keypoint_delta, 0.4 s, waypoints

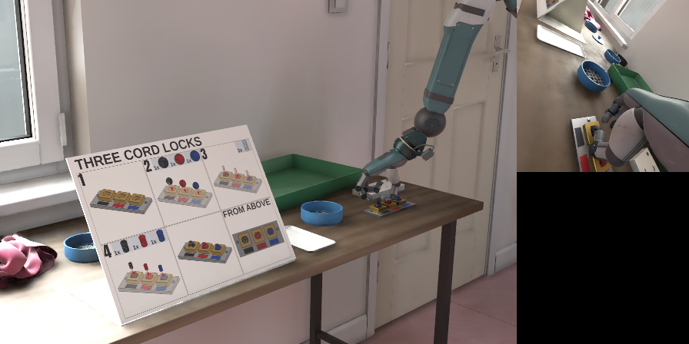R 294 537 1665, -3 100 -2, -99 -3 12, 8, tips 17 30 106, 18 63 108, 6 43 72. Base. Camera 563, 0 27 96, 100 0 0

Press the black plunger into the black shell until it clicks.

R500496500505501499496501500t500500500i499501499m500500502 B500500500
